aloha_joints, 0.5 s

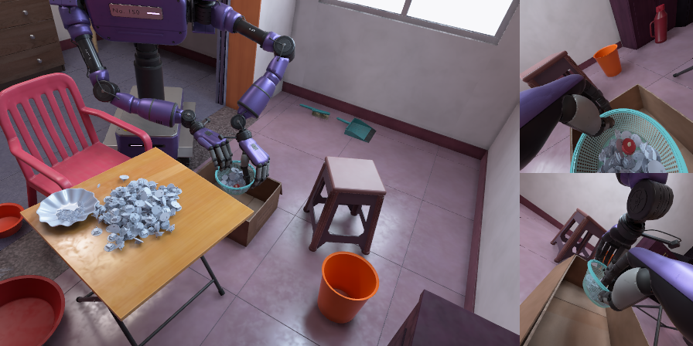R joints 49 -16 -87 61 -31 -38 73, 615 477 269, 34 34 -88, 63 62 48, 0, tips 25 69 216, 36 96 219, 7 91 218, -22 94 213, -48 94 191. L joints 90 61 -121 102 12 -59 138, 769 607 264, 21 -7 -97, -67 -73 -10, 2, tips 27 -70 216, 37 -105 219, 7 -92 219, -22 -96 213, -48 -100 191. Torso joints 133. Camera 2206 371 1510, -77 15 -62, 11 99 10
[1.571, 1.066, -2.109, 1.774, 0.208, -1.022, 2.407, 0.01, 0.027, -0.070, 0.216, 0.037, -0.105, 0.219, 0.007, -0.092, 0.219, -0.022, -0.096, 0.213, -0.048, -0.100, 0.191, 0.864, -0.288, -1.517, 1.073, -0.542, -0.668, 1.268, 0.00, 0.025, 0.069, 0.216, 0.036, 0.096, 0.219, 0.007, 0.091, 0.218, -0.022, 0.094, 0.213, -0.048, 0.094, 0.191, 0.133]

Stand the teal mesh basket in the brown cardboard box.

[1.557, 1.074, -2.107, 1.804, 0.156, -1.022, 2.401, 0.00, 0.026, -0.086, 0.211, 0.036, -0.094, 0.215, 0.007, -0.086, 0.216, -0.022, -0.096, 0.213, -0.048, -0.100, 0.191, 0.820, -0.285, -1.517, 1.110, -0.588, -0.753, 1.271, 0.00, 0.025, 0.084, 0.211, 0.036, 0.082, 0.214, 0.008, 0.087, 0.216, -0.021, 0.087, 0.209, -0.048, 0.094, 0.191, 0.134]
